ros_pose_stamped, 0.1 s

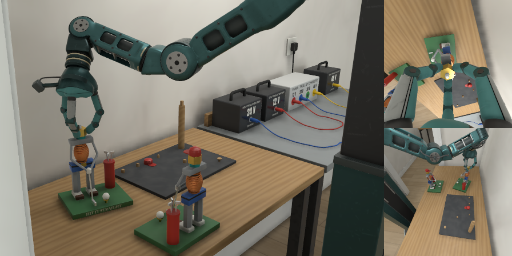R 534 269 197, 0 0 -100, 55 -84 0, 25, tips 0 -21 151, 17 10 151, -18 11 151. Camera -384 936 606, 60 -72 -34, -77 -64 2
pose: {position: {x: 0.5345, y: 0.2693, z: 0.1968}, orientation: {x: -0.958, y: -0.287, z: 0.000, w: 0.001}}
gripper: {position: 0.0246}
thumb: {thumb_x: 0.0000, thumb_y: -0.0213, thumb_z: 0.1515}
index: {index_x: 0.0168, index_y: 0.0097, index_z: 0.1512}
middle: {middle_x: -0.0183, middle_y: 0.0106, middle_z: 0.1513}

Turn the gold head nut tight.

pose: {position: {x: 0.5343, y: 0.2684, z: 0.1967}, orientation: {x: -0.997, y: -0.081, z: 0.000, w: 0.001}}
gripper: {position: 0.0089}
thumb: {thumb_x: 0.0000, thumb_y: -0.0163, thumb_z: 0.1495}
index: {index_x: 0.0108, index_y: 0.0057, index_z: 0.1482}
middle: {middle_x: -0.0113, middle_y: 0.0066, middle_z: 0.1483}
